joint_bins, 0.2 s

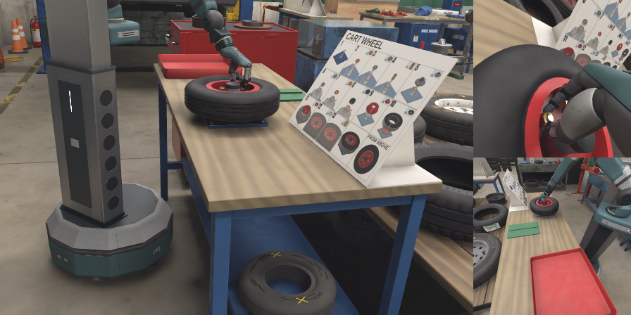R joints 92 48 95 0 -6, 48 -632 899, -6 0 -100, 5 -100 -1, 2, tips 7 34 123, 17 58 125, 7 44 70. Torso joints 684. Base. Camera -1229 -1405 1261, 79 48 -39, 53 -85 5

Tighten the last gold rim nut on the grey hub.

128 128 128 128 128 0 128 114 132 125 141 132 128 128 128 128 128 128 128
